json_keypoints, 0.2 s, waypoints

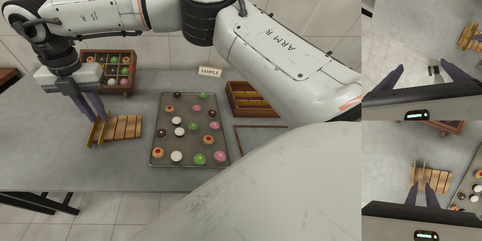R 531 4 74, 0 0 -100, -44 -90 0, 24. L 484 290 202, 0 0 -100, 0 -100 0, 128. Head -33 49. Camera 135 -43 410, 55 -36 -76, -55 -84 0
{"right": {"points": [530.5, 4.4, 193.9, 540.7, 23.9, 73.9, 521.3, -15.6, 73.9]}, "left": {"points": [483.6, 289.7, 322.1, 483.7, 215.6, 202.1, 483.6, 363.6, 202.0]}, "head": [-0.583, 0.858]}

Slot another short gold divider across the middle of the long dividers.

{"right": {"points": [531.4, 3.9, 174.9, 541.5, 23.3, 54.9, 522.2, -16.2, 55.0]}, "left": {"points": [483.9, 289.5, 322.0, 484.0, 215.4, 202.0, 483.8, 363.4, 202.0]}}
